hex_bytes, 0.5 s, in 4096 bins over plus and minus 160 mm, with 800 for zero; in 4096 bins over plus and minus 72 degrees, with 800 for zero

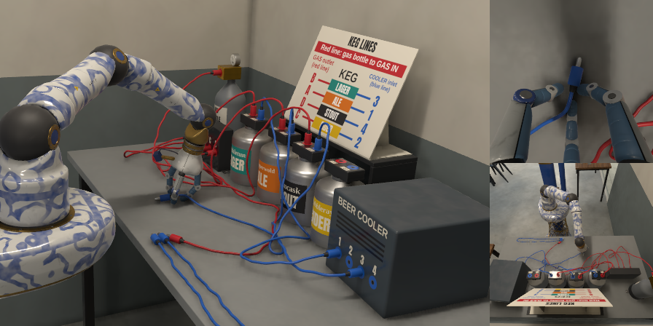R -152 701 1671, -26 96 7, 19 -2 98, 24, tips 0 -22 147, 16 10 147, -16 10 145. Base. Camera 1478, 2 33 94, 100 -6 0

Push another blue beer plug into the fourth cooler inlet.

8D580A509800800800DB28008337FB8008007FF8467C97EE800800800
